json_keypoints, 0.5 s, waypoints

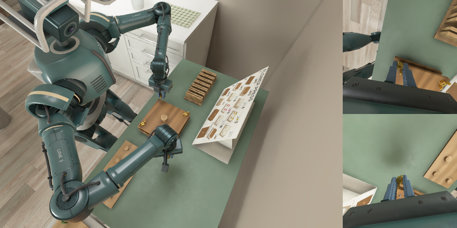R 430 -263 951, 1 0 -100, -96 -27 -1, 17. L 352 72 929, 0 0 -100, 95 -30 0, 16. Base. Camera 478 -495 1680, -7 52 -85, 99 12 -1
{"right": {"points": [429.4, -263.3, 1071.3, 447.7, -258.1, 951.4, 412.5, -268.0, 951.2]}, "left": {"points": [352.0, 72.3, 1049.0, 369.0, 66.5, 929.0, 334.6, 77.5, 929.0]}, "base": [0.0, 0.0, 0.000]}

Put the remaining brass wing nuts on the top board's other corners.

{"right": {"points": [416.6, -212.2, 1070.2, 420.4, -197.1, 950.3, 412.4, -226.7, 950.2]}, "left": {"points": [352.3, 72.3, 1049.1, 366.6, 67.4, 929.1, 337.4, 76.8, 929.2]}, "base": [0.1, 0.0, 0.000]}
